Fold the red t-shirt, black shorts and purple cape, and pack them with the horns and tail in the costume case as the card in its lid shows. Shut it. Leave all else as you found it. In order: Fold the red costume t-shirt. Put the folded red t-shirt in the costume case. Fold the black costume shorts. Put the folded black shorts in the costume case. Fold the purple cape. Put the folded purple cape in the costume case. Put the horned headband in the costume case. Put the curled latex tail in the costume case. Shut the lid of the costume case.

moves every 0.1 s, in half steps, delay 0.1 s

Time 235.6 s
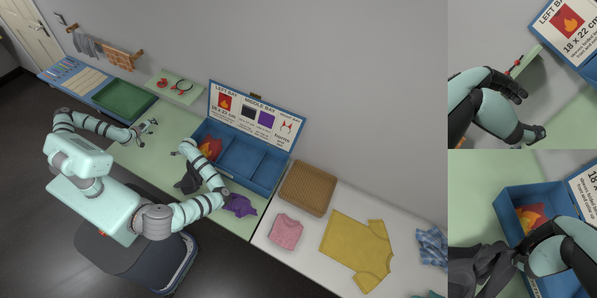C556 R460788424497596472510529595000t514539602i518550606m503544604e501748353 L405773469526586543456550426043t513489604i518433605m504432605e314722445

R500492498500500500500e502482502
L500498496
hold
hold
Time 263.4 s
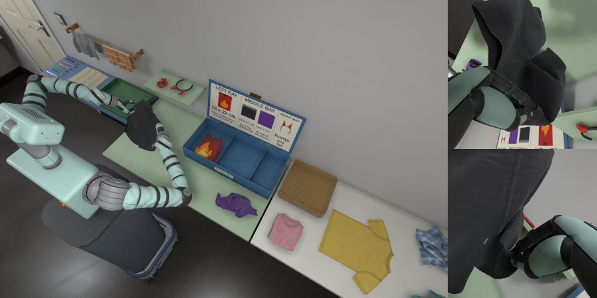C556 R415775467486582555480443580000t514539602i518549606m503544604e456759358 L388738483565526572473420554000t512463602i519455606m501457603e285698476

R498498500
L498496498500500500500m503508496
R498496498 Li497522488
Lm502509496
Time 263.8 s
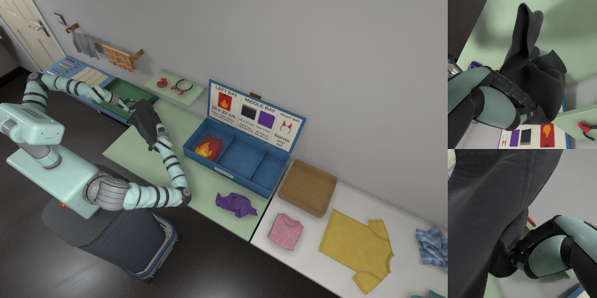C556 R415776468486582555480443580000t514539602i518549606m503544604e456760358 L389736483565528571476420554000t512462602i519455606m502457604e287696476

hold
hold
L500498496
L500498496
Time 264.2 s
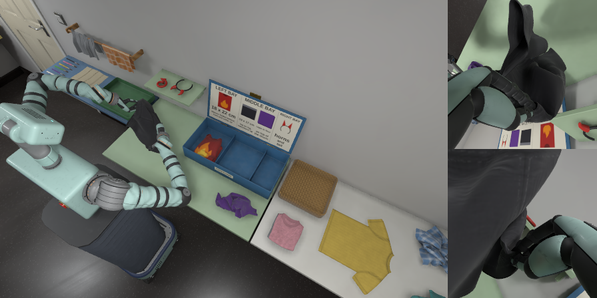C556 R415776468486582555480443580000t514539602i518549606m503544604e456760358 L389736483565528571476420554000t512462602i518455606m504456605e287697476

hold
hold
hold
hold
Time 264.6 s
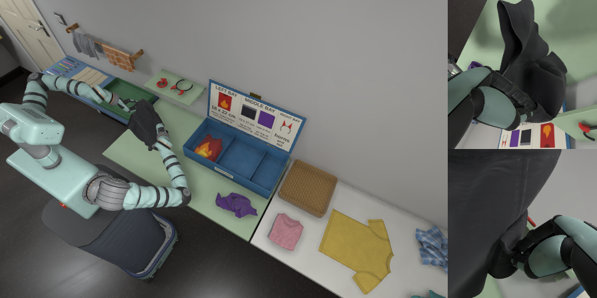C556 R415776468486582555480443580000t514539602i518549606m503544604e456760358 L390736483565528571476420554000t512462602i518455606m504456605e287697476

hold
hold
hold
hold
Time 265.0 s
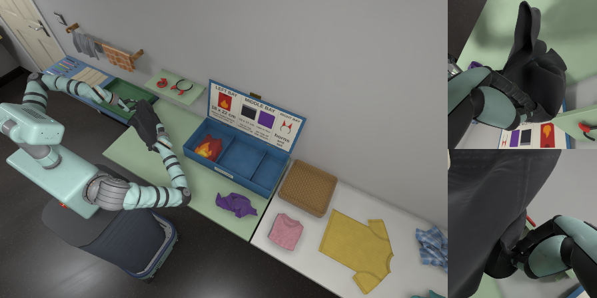C556 R415776468486582555480443580000t514539602i518549606m503544604e456760358 L390736483565528571476420554000t512462602i518455606m504456605e287697476

hold
hold
hold
hold
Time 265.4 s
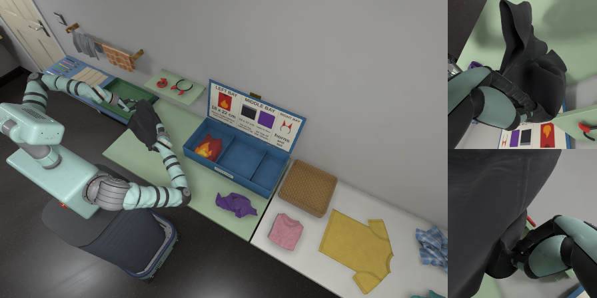C556 R415776468486582555480443580000t514539602i518549606m503544604e456760358 L390736483565528571476420554000t512462602i518455606m504456605e287697476

hold
hold
hold
hold
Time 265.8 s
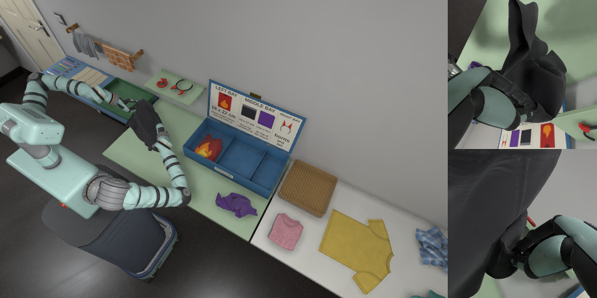C556 R415776468486582555480443580000t514539602i518549606m503544604e456760358 L390736483565528571476420554000t512462602i518455606m504456605e287697476

hold
hold
hold
hold
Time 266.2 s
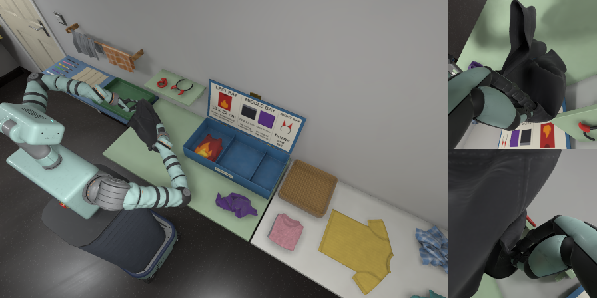C556 R415776468486582555480443580000t514539602i518549606m503544604e456760358 L390736483565528571476420554000t512462602i518455606m504456605e287697476

hold
hold
hold
hold
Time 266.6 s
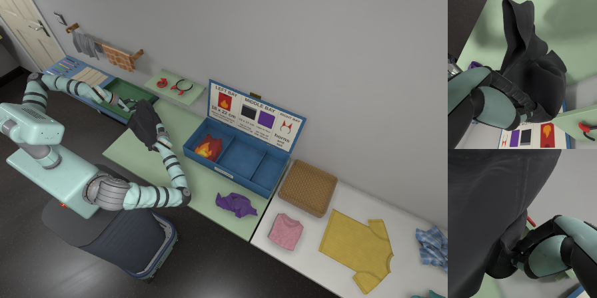C556 R415776468486582555480443580000t514539602i518549606m503544604e456760358 L390736483565528571476420554000t512462602i518455606m504456605e287697476

hold
hold
hold
hold
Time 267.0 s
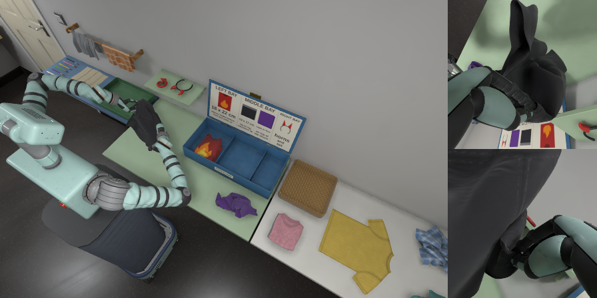C556 R415776468486582555480443580000t514539602i518549606m503544604e456760358 L390736483565528571476420554000t512462602i518455606m504456605e287697476

hold
hold
hold
hold
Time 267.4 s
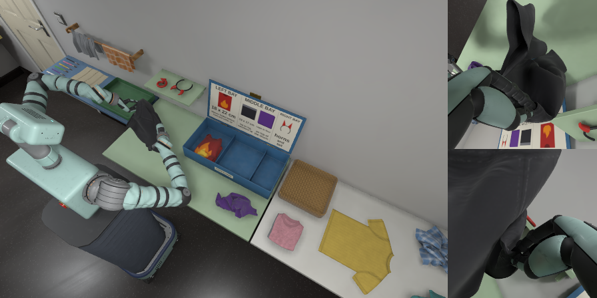C556 R415776468486582555480443580000t514539602i518549606m503544604e456760358 L390736483565528571476420554000t512462602i518455606m504456605e287697476

hold
hold
hold
hold
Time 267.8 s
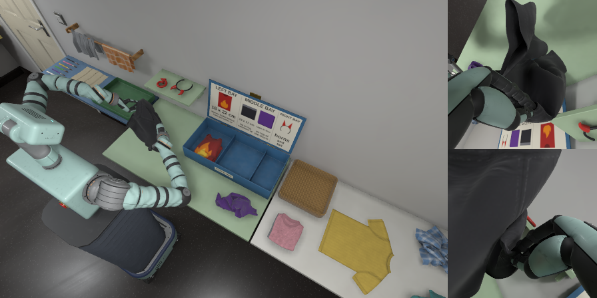C556 R415776468486582555480443580000t514539602i518549606m503544604e456760358 L390736483565528571476420554000t512462602i518455606m504456605e287697476

hold
hold
hold
hold
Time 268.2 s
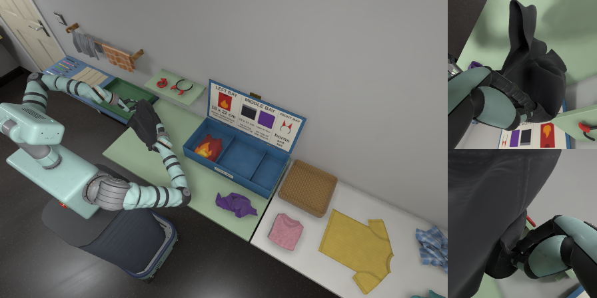C556 R415776468486582555480443580000t514539602i518549606m503544604e456760358 L390736483565528571476420554000t512462602i518455606m504456605e287697476

hold
hold
hold
hold
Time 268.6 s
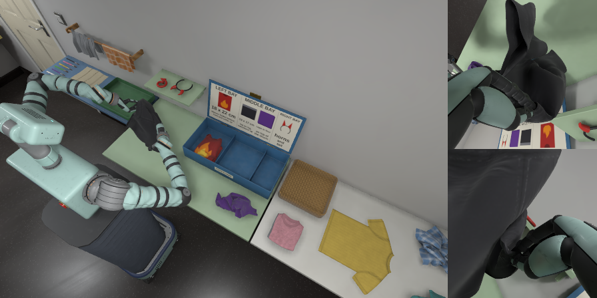C556 R415776468486582555480443580000t514539602i518549606m503544604e456760358 L390736483565528571476420554000t512462602i518455606m504456605e287697476

hold
hold
hold
hold
